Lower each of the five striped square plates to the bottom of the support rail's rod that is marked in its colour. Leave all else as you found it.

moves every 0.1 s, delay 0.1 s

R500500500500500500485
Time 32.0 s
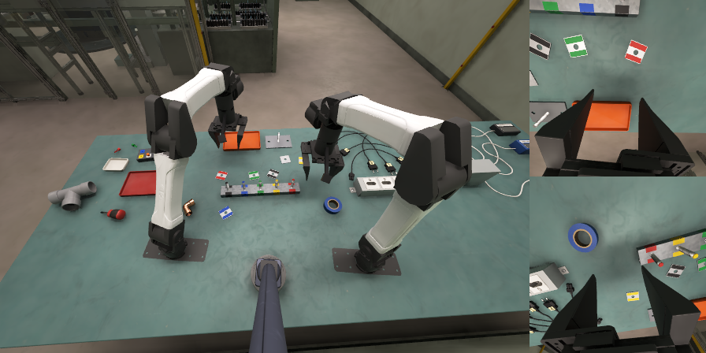C554 R545640344500600498400500506075 L465640381501600498400501508075

R500500507500500501500
R500501518500500502500
R499503536
R497506556
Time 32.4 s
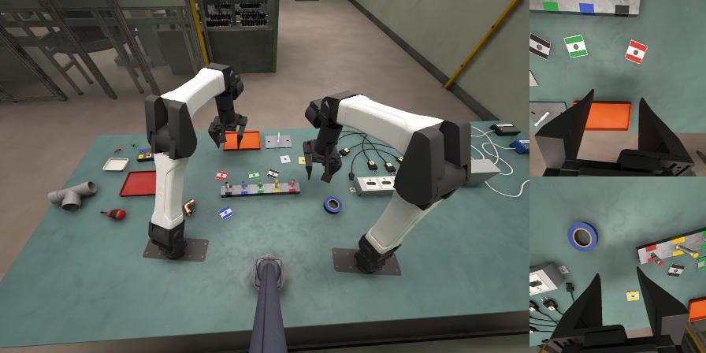C554 R545639346499600498400499506060 L465640381501600498400501508075

R495510571503500503500
R493515579506500503500
R495522580509500502500
R496530580511500501500
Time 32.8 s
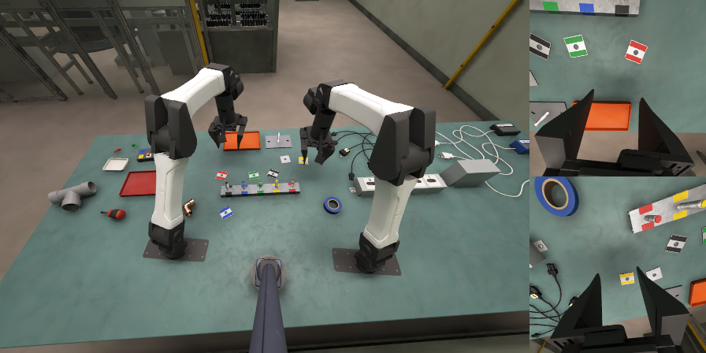C554 R543642367497600503400497508060 L465640381501600498400501508075

R498539568508501499500
R500546551502503498500
R502545532498503497500
R503539517495503497500
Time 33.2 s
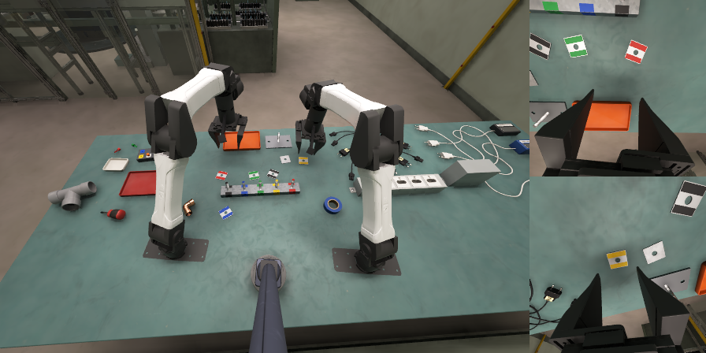C554 R542652385497600509401496509060 L465640381501600498400501508075

R503527509
R502515507
R502508505
R503506503500502499500
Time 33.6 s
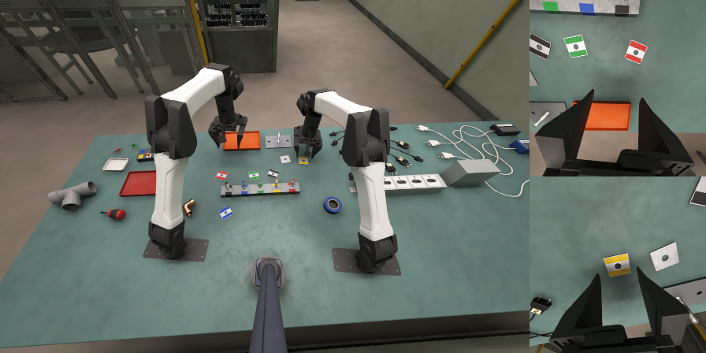C554 R542660387499600504401498510060 L465640381501600498400501508075

R503506502
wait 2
R500509499497501498500
R497512495496500498500
R496514495495500497500
R496517496
R497519497496500498500
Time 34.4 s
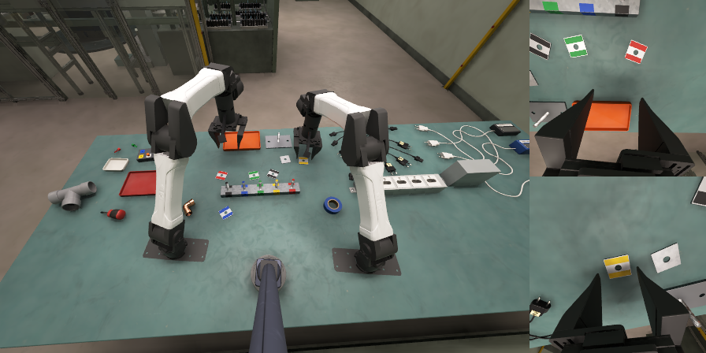C554 R542661386499600502401499510060 L465640381501600498400501508075

R498521497496500498500
R498520497
R499519497497500498500
hold
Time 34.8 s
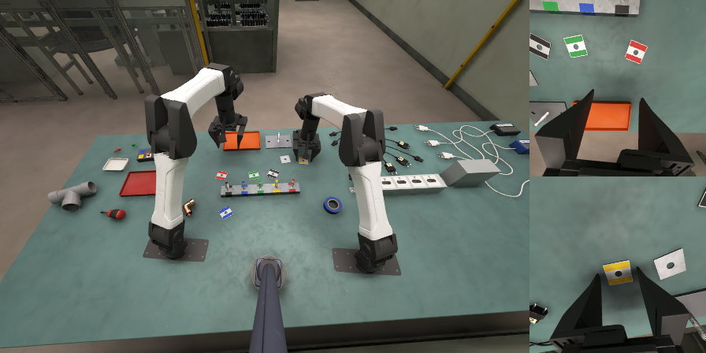C554 R541664386500600500401500510060 L465640381501600498400501508075

hold
R499517497497500498460
R499517497497500498460
R498517498497500499460
R498517498498500499490
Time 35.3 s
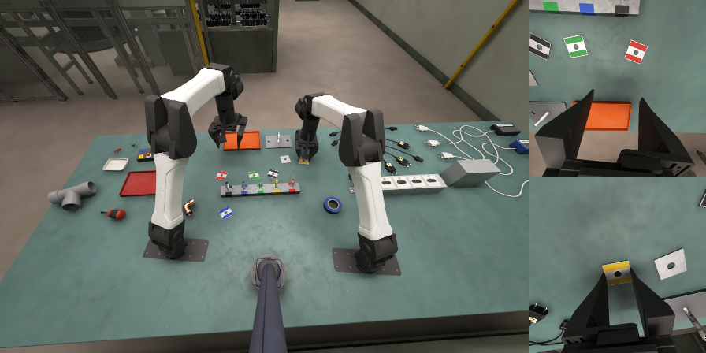C554 R541664385500600500401500510039 L465640381501600498400501508075

R500502495497500500490
R503476490495501503490
R499452486496501504500
R490432484499501505500
R475426482505501506500
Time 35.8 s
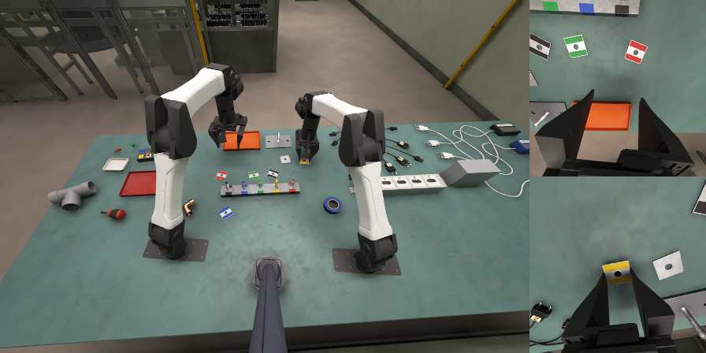C554 R542660384500600497401500510039 L465640381501600498400501508075

R461433473510501507500
R448447460510499507500
R440466446507498506500
R441484440504498504500
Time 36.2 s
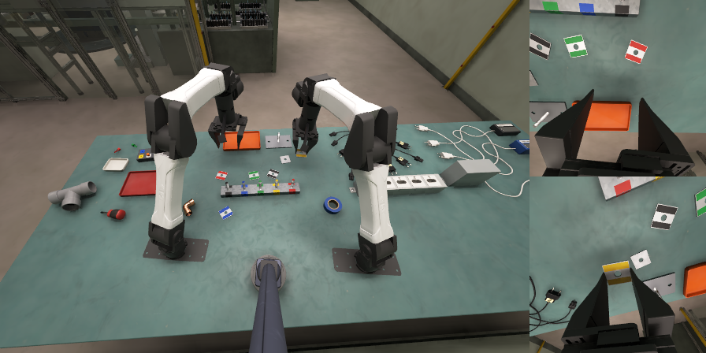C554 R532643377495600505400495508039 L465640381501600498400501508075

R448496440502498500500
R456499444501498498500
R463497450501498498500
R471499460501498498500
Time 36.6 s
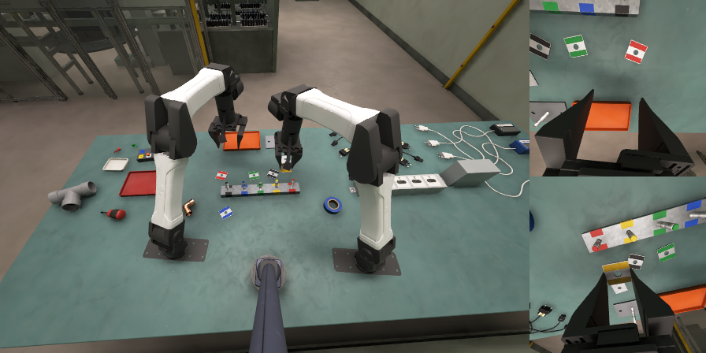C554 R517642357496600502400496501039 L465640381501600498400501508075

R481507471499499497500
R489511482498499496500
hold
R499507499
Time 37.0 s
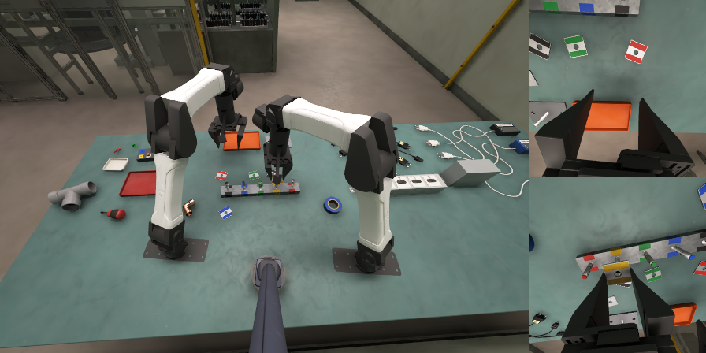C554 R510644348498600500400498497039 L465640381501600498400501508075

R500506502500501498500
R499505502
R499505502500501499500
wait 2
R499506504501501498500
R499507506502501498500
R499509506
R499510505501501498500
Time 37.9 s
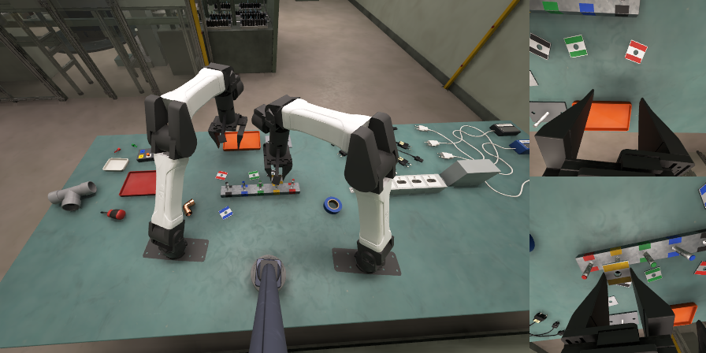C554 R510644348499600501400499497039 L465640381501600498400501508075

R499511504500501498500
R499513503499501497500
R499515503498501497500
R499516503498501496500
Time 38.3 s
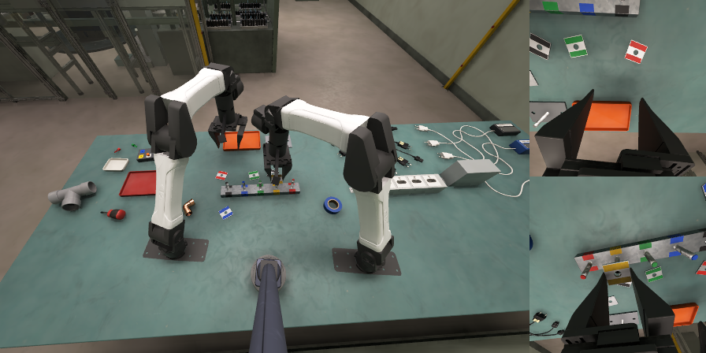C554 R510645348500600501400500497039 L465640381501600498400501508075

R499514503
hold
hold
hold
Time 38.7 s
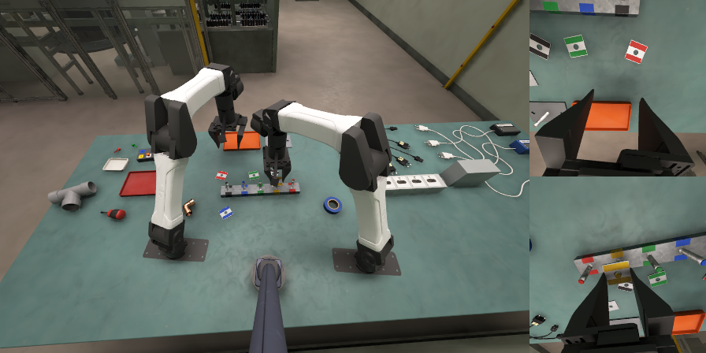C554 R510648348502600499400502497039 L465640381501600498400501508075

R495507507503501503500
R492513510504502507500
R493526508503503506500
R495536505500503504500
R497531504499503502500
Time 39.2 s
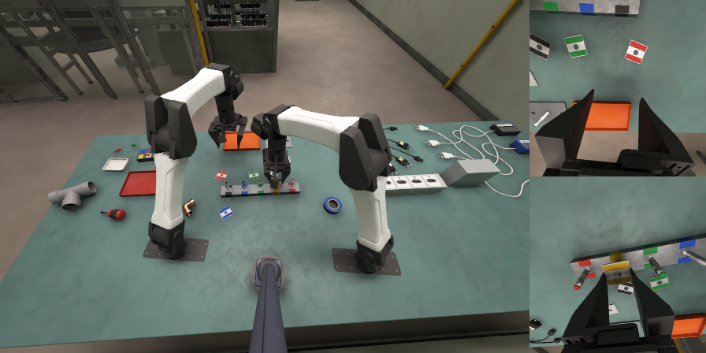C554 R510653348501600499400501498039 L465640381501600498400501508075

R499524502
R501520500498502500500
R502518498
R502514498497502500500
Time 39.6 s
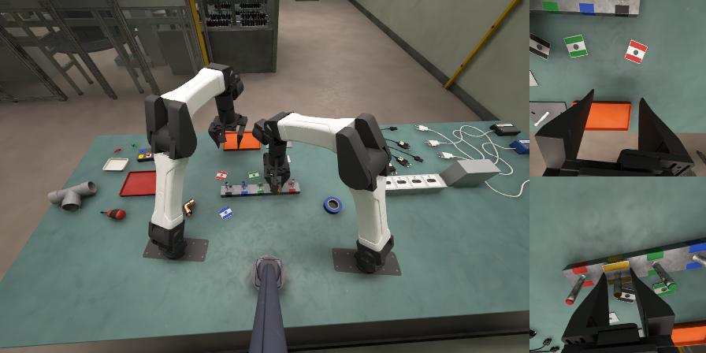C554 R510658348500600499400500498039 L465640381501600498400501508075

hold
hold
R502510498498502499510
hold
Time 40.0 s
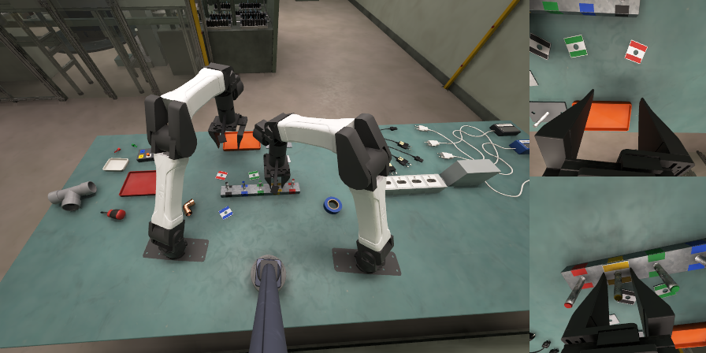C554 R510658348499600499400499499044 L465640381501600498400501508075

hold
hold
R508487494497501497500 L501497520520503495485
R513465490496500497500 L500495534538506491500
R519444490497499496500 L490497522550509489500
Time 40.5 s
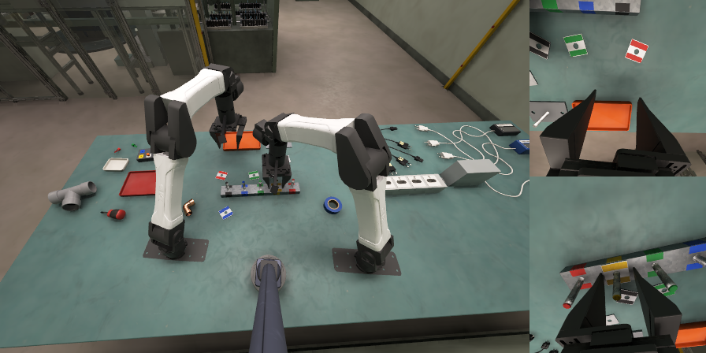C554 R510658348499600498400499499049 L465641382501600501400501509060

R524428493500498498500 L482497506553511489500
R537430495504497501500 L480510490543513493500
R553443493505497502500 L482528482526513499500
R568463492505497501500 L490539487509511504500
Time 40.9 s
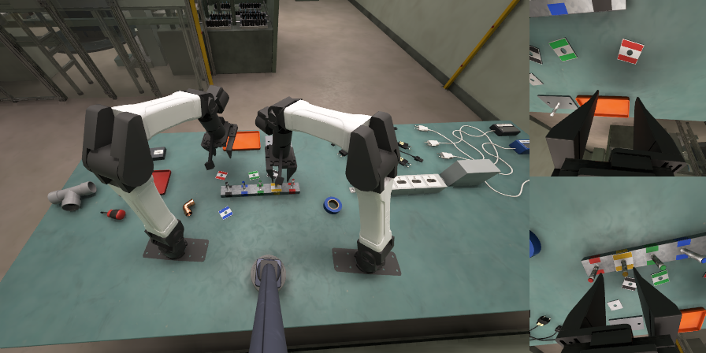C554 R515642347499600498400499498049 L458644374511593535402505519060

R577483489503497500500 L494541491497509507500
R582497486501497498500 L497527497495506506500
R582502485501496498500 L500516501
R581501486502496499500 L500511499498503503500
